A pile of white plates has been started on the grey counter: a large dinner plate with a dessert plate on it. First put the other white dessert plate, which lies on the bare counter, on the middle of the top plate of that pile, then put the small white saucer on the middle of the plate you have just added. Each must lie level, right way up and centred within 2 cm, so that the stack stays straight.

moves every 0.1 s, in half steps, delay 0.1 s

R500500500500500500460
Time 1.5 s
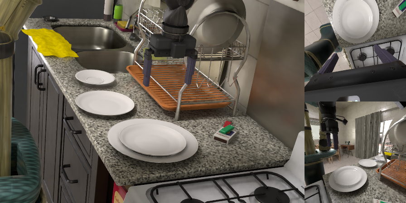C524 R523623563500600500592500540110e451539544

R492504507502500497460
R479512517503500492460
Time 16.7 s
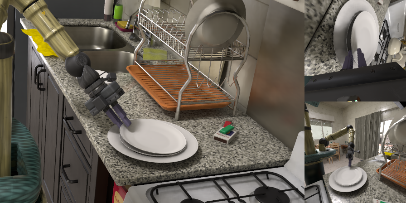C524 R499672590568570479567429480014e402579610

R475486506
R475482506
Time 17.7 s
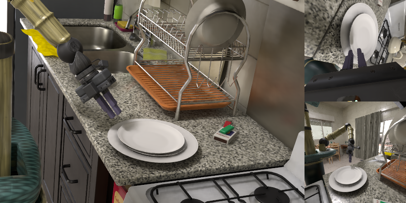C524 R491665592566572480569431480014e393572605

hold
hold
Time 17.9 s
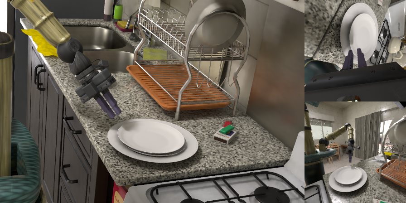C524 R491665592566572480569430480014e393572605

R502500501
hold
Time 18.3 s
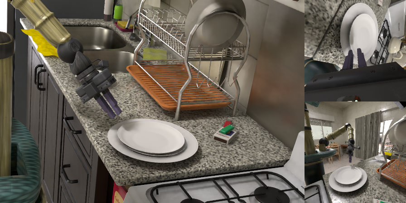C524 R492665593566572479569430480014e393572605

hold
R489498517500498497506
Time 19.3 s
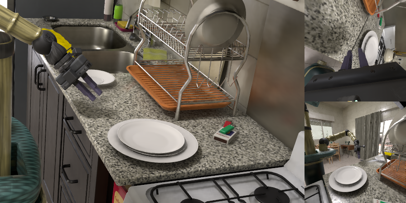C524 R473664623577563491563423491020e364590604

R449504597500484490500
R449504597500486490500
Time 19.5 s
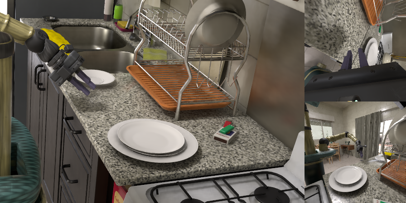C524 R467664634579561495560420494020e358596603

R449506600501486488500
R451508601501484488500e477570497
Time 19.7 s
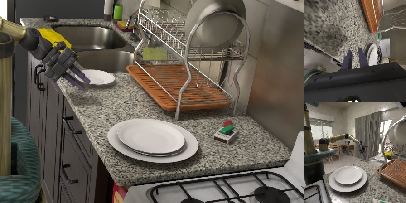C524 R461665645582557500557418497020e354603602

R452510599500484490500
R452512599500484490500
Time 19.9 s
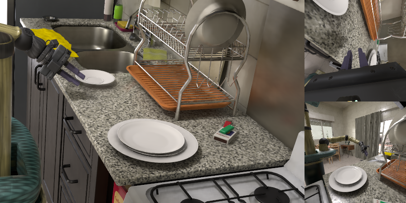C524 R456666656584554504554416500020e351611602

R455512599500484490500
R458514599500486490500
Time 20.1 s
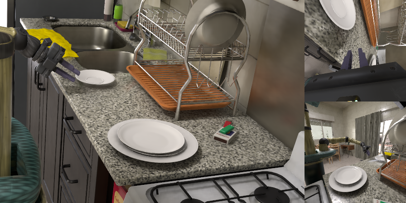C524 R450668667586550509550414504020e351617603

R460514595500486490500
R466514585500486490500e526552515
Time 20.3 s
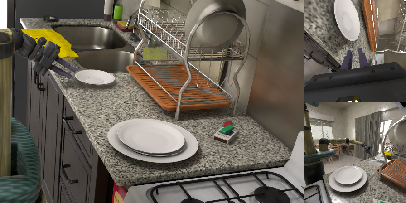C524 R447669675587548512548412505020e353623604

R474512568500488493500
R482510547501492496500
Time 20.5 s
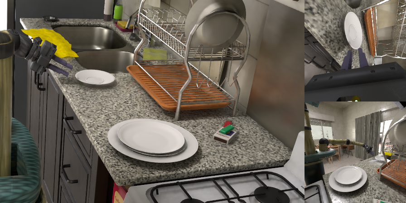C524 R442671686588544518543410509020e356628606

R488504529
R494502515501498498500
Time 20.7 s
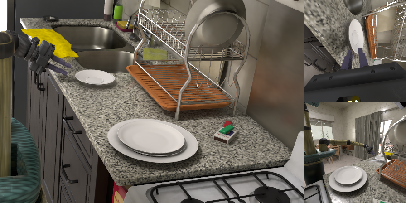C524 R440672690588543520542410509020e359631608

hold
hold
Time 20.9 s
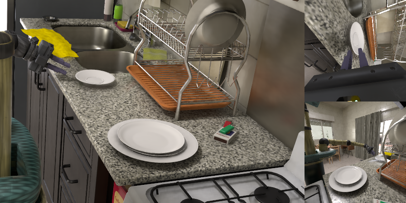C524 R439672692588542520541409509020e360632608

hold
R512510504
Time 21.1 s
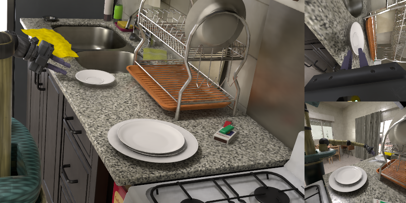C524 R440672692588542520541409509020e360632608

R522522507
R530526510
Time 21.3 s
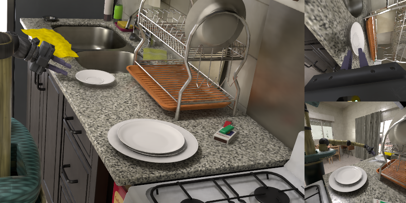C524 R441674692588542520541409509020e361633609

R530524510499498502500
R528516509
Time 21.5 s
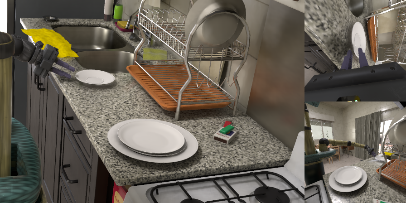C524 R445676693588542520541409509020e364635610

R525508507500500500500
R524504505
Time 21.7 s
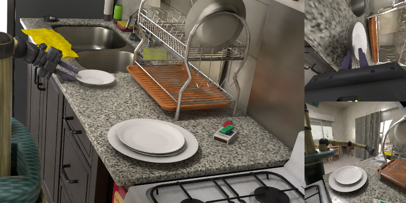C524 R448678694588543520542410510020e367636611

R522502504
R518500503
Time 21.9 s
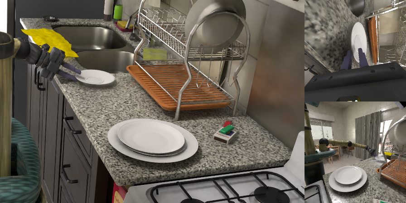C524 R450679695588543520541410510020e369636612

R510498503
hold
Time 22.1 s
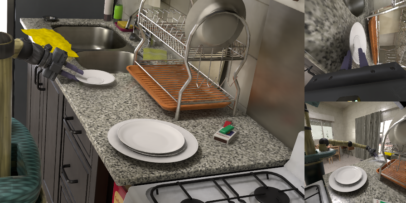C524 R452679695588543520542410510020e371636613

hold
hold
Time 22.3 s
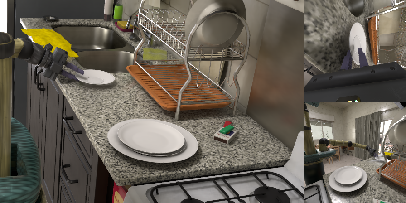C524 R452678695588543520542410510020e371636613

R501500498500500500480
hold
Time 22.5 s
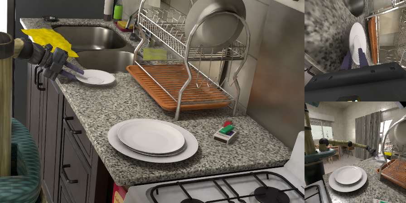C524 R452678695588543520542410510018e371636613

hold
hold
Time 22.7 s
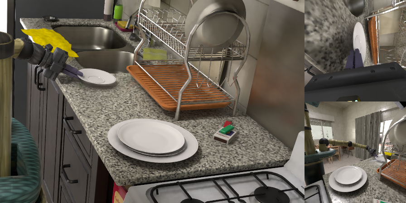C524 R452679695588543520542410510002e371636613

R498490499
R494474498
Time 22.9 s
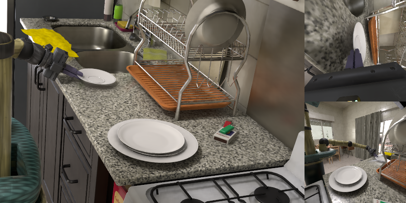C524 R452679695588543520542410510002e371636613

R491458498
R488444496
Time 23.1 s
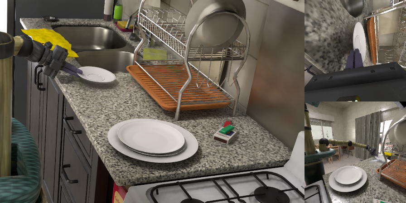C524 R451675695588543520542410510002e370634613

R488446496
R492458497
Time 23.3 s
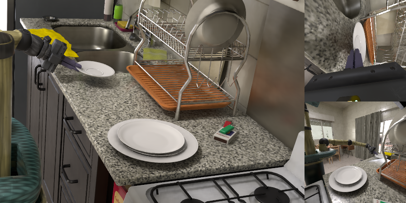C524 R450671695588543520542410510002e368630612

R497476498e492498497
Re497504500
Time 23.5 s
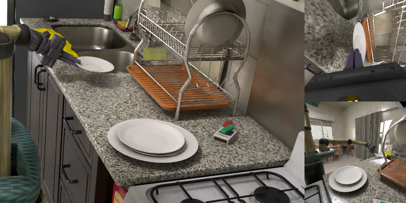C524 R449665695588543520542410510002e367627612

hold
hold
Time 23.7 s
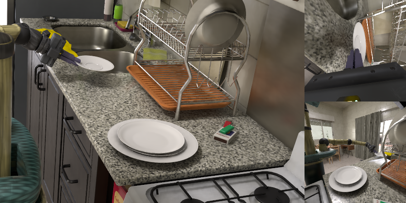C524 R449665695588543520542410510002e367628612

hold
R508496483501502498500
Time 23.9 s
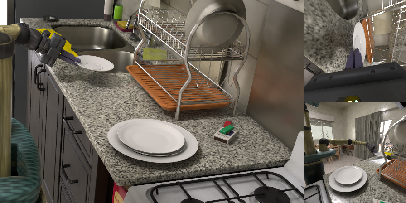C524 R449665695588543520542410510002e367627612

R516494462501504498500
R526492439501508498500
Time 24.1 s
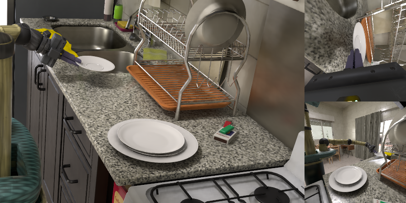C524 R450665692588543520542410509002e366627611

R537492422500512500500
R545490408498514499500
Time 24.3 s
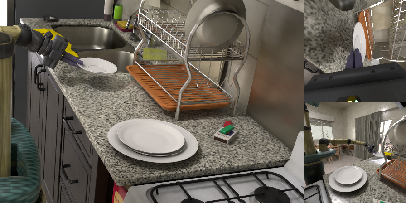C524 R454664685589543517542410508002e362626610

R547490402500514497500e472484484
R548492401501514498500e478490489
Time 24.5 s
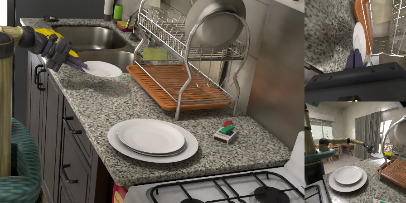C524 R459663675590543512542409506002e359623608

R549492402500514500500e487484490
R551494400500514500500e495480496
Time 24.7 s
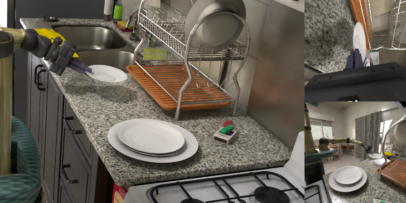C524 R464662664590542508542409503002e356621607

R549496402498514499500e497486498
R548494404500516497500
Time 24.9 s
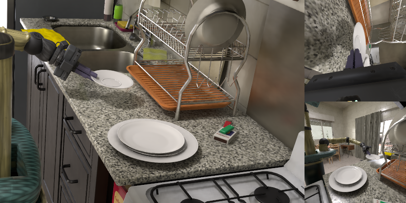C524 R470662653590543503543410501002e356619606

R551500403500516500500
R551498403500514500500
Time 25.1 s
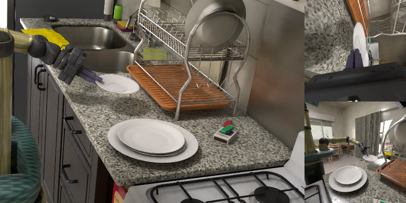C524 R475662643591542498542409499002e356617606

R552496402501514498500
R552500402500514497500
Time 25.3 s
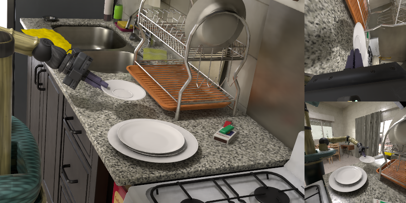C524 R481662632590543493543410497002e358614607

R553502404498514499500
R553502404500514500500
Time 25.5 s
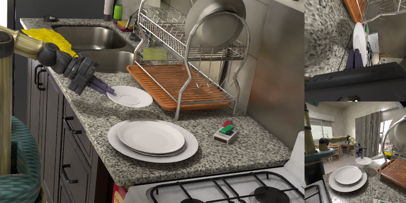C524 R487662621590542489542409495002e362612609

R553502404500514500500
R553502407500514500500
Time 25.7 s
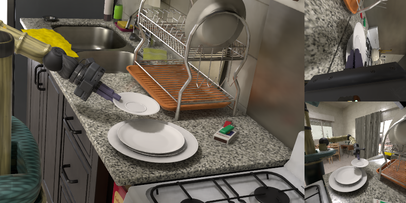C524 R493662611589543484542410492002e367609611

R552504412498514499500
R544504425500512497500
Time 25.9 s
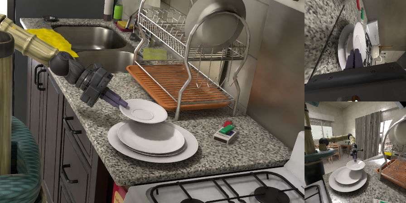C524 R499663601588543480542410490002e374606613

R533504440501510498500
R523500457500506500500
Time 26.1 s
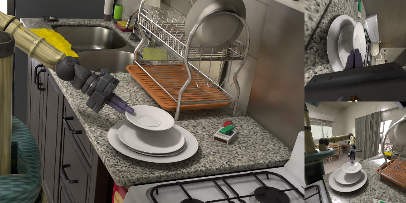C524 R504663593587542476541409488002e381605615

R516500472500504500500
R508500486
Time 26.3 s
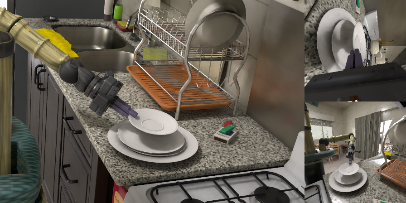C524 R506664589587543474541410487002e385603616

hold
R498498499498500499500
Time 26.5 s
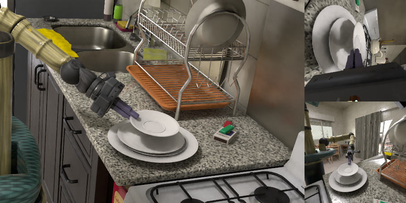C524 R507664588586543474541410487002e387603617

hold
R500500500
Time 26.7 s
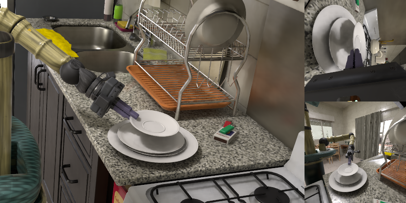C524 R506664588586543474541410487002e387603617

R501514498
R501530498498500499500
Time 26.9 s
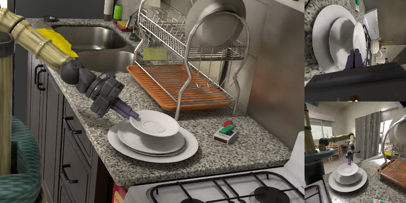C524 R507664588587543474541410487002e387604617

R501534498
R501530498
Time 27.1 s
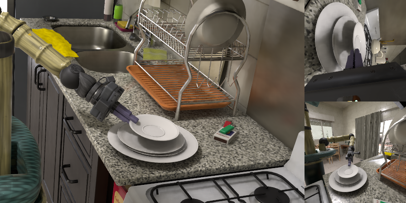C524 R507667588587542473541409488002e387607617

R501522498
R501514498
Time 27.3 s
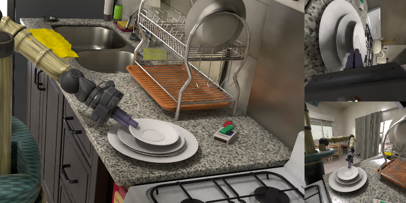C524 R507671587587542473541409488002e388610618

hold
hold
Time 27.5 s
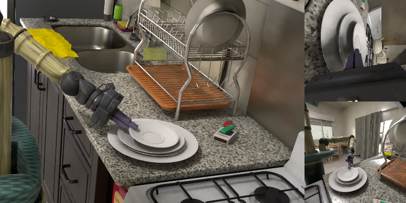C524 R507673587587542473541409488002e388611618

hold
hold
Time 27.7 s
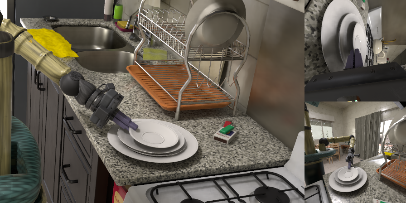C524 R507673587587542473541409488002e388611618

R500500500500498500513
hold
